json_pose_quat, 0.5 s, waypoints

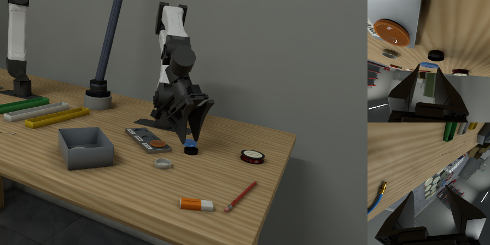R 320 -363 915, 54 54 -64, -13 81 57, 75. L 242 444 842, 36 56 -75, -84 54 0, 41. Camera 1019 670 1119, -92 -29 -28, -33 94 12
{"right": {"position": [0.320, -0.363, 0.915], "rotation": [0.290, 0.027, 0.906, 0.307], "gripper": 0.075}, "left": {"position": [0.242, 0.444, 0.842], "rotation": [0.311, -0.447, 0.821, 0.169], "gripper": 0.041}}

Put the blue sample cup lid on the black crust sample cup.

{"left": {"position": [0.236, 0.448, 0.837], "rotation": [0.353, -0.453, 0.798, 0.186], "gripper": 0.037}}
